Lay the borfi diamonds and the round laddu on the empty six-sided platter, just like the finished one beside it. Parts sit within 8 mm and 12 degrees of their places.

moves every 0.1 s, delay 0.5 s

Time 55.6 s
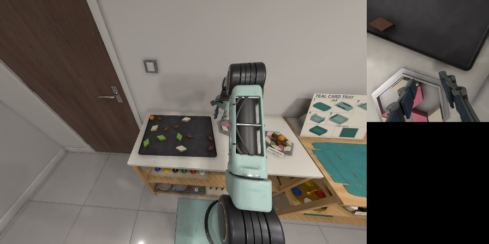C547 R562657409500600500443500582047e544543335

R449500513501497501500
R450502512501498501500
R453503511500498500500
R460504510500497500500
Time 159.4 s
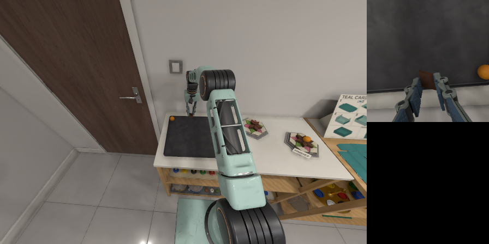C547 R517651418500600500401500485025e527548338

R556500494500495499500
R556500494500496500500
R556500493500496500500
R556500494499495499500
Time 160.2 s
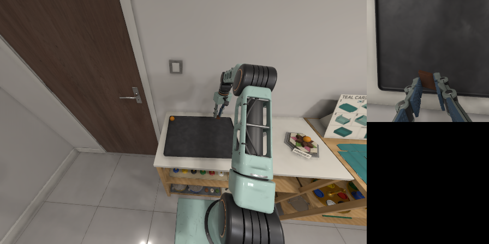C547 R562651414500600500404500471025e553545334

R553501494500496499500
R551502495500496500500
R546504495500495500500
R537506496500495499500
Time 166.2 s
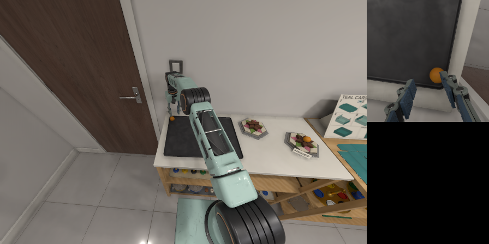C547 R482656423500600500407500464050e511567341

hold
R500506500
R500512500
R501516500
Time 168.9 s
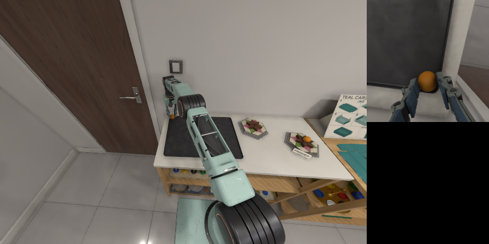C547 R479660423500600500406500465035e508574342

R555499493
R556500492
R555500492
R556500493
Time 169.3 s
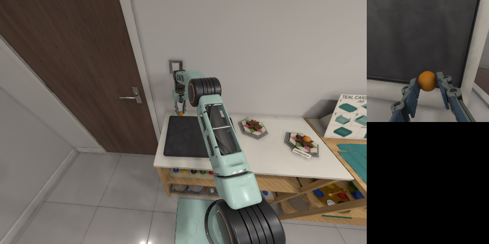C547 R495652421500600501406500465035e517556340

R554500493
R555500492
R555500492
R555500493
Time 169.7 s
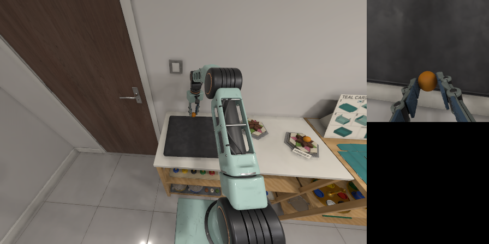C547 R522651418499600501406500465035e530547337

R555499493
R556499493499500499500
R555500493
R554501493
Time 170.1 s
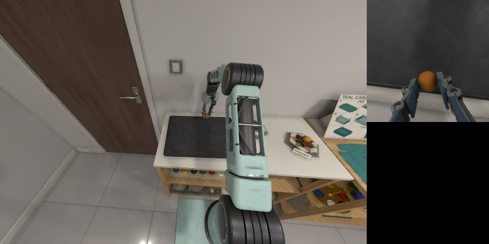C547 R546651414499600501406500465035e542543335

R554500492
R556500492
R555500493
R555500493
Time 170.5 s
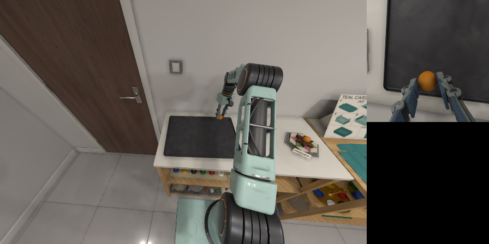C547 R570651412500600500406500465035e554544334

R555500493
R554501493
R551502493
R544504494
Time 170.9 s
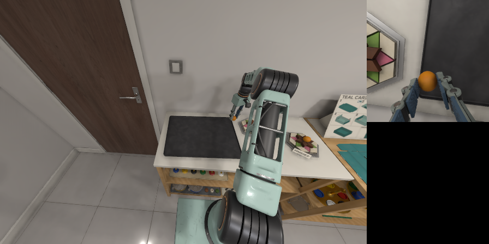C547 R594651408500600500406500465035e565547332

R534506496
R523507498
R513507498
R505505499
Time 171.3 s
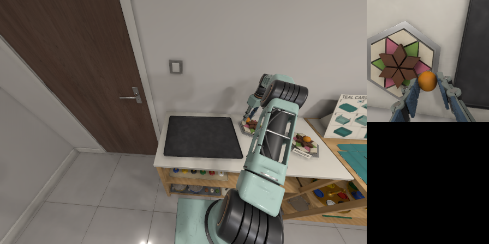C547 R617651405500600500406500465035e577555331

hold
R500500501
hold
hold
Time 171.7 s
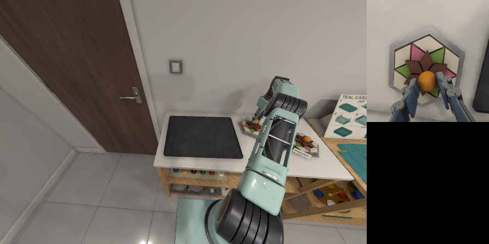C547 R630654403499600500406500465035e584567330

R500503500
R500506501
R500507501
R500507501
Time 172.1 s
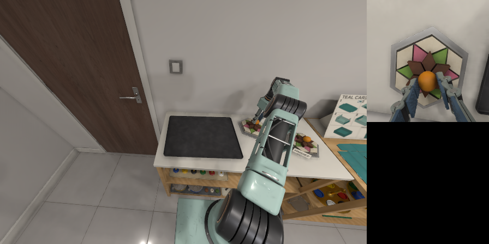C547 R631655403500600500406500465035e585568330

R500505500
R500503500
hold
hold
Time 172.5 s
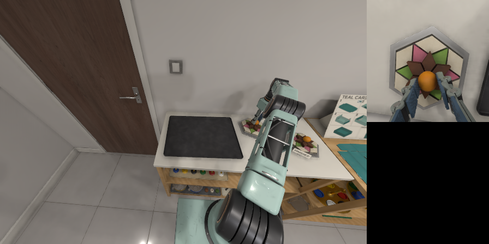C547 R631656403500600500406500465035e585569331

R500500500500500500507
hold
hold
hold
R500497500
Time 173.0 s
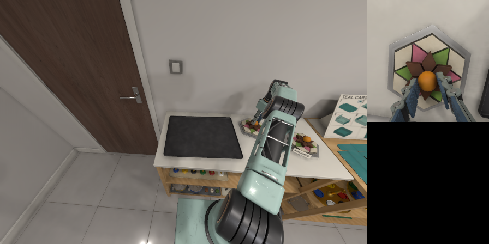C547 R631658404500600500406500465035e585570331

R500491500
R500480499500501500500
R501468499500503500500
R501459493500505500540
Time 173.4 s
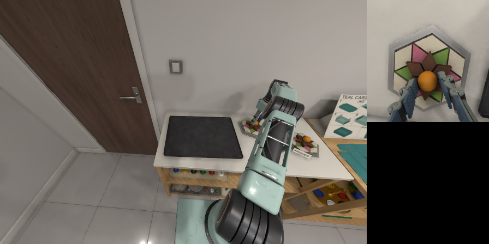C547 R631658404500600500406500465042e585570331

R501453485500507500540
R501457472500508501540
R501467458500509501540
R502482449500509500540
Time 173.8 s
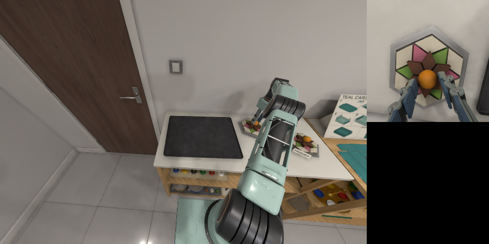C547 R631654403500600500406500465042e585568330

R501491447499508500540
R501496451499508501540
R501496459499508501537
R501494469499508501500
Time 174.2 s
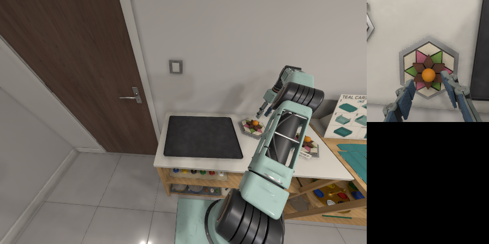C547 R632636397500600501403500474060e584552324

R500492481499506500500
R500494492499504500500
R500497498
R500499500
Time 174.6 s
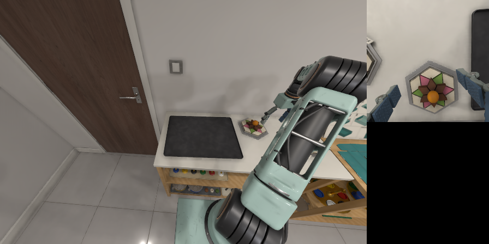C547 R633630376500600501401501487116e581531310

hold
hold
hold
hold
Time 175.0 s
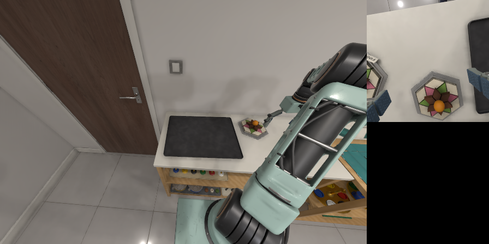C547 R633627366500600501400500497138e578525305

hold
hold
hold
hold
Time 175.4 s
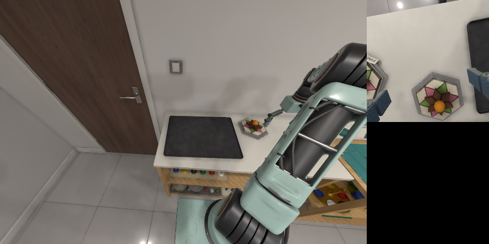C547 R633627366500600500400500497138e578525305

hold
hold
hold
hold
